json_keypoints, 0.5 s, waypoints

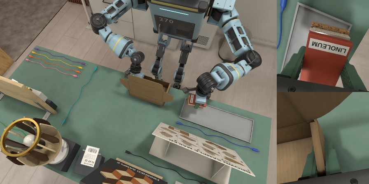R 564 -116 886, 60 0 -80, 1 -100 0, 9. L 550 280 968, 1 1 -100, -99 -13 -1, 56. Base. Camera 1051 191 1913, -41 -22 -88, -38 92 -6
{"right": {"points": [491.2, -116.5, 982.0, 563.7, -101.6, 886.3, 563.9, -130.9, 886.4]}, "left": {"points": [549.4, 279.1, 1088.3, 512.6, 274.8, 968.0, 587.9, 284.9, 968.6]}, "base": [0.0, 0.0, 0.000]}

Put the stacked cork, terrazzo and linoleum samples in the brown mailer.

{"right": {"points": [490.2, -116.7, 979.6, 563.7, -102.7, 884.8, 563.9, -130.7, 884.9]}, "left": {"points": [544.0, 182.1, 1090.7, 517.2, 158.6, 970.5, 572.1, 205.3, 970.8]}}
